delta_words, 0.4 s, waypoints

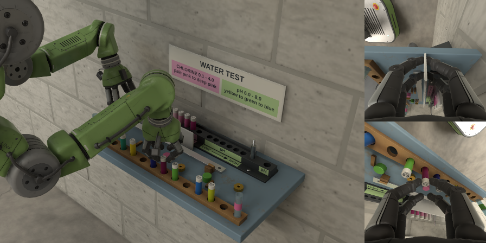R -43 701 944, 4 93 36, -99 0 11, 13, tips 19 -14 147, 18 15 147, -18 11 146, -18 -11 147. L -174 745 1232, 28 93 -24, 66 0 75, 0, tips 18 6 146, 18 -8 146, -18 -7 146, -18 6 146. Base. Camera 770, 0 54 84, 100 -1 0

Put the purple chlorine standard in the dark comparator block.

R right 11 up 51 away 21 ccw 1 close 13t500510495i500484492m500486493r500514493 L right 0 tipaway 0t500482491i500526485m500527483r500472482 B500500500
